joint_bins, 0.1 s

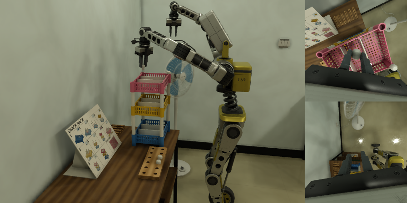R joints 160 28 -139 63 -50 115 -87, 409 -316 643, 4 -20 -98, -98 -19 0, 27. L joints 122 20 -103 56 -63 98 -2, 549 137 497, 11 -9 -99, -62 -78 1, 26. Torso joints 471. Base. Camera 168 1943 867, 17 -93 -32, -98 -17 -1

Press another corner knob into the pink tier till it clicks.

128 128 128 128 128 128 128 63 124 112 128 113 128 127 134 0 128 128 128 128
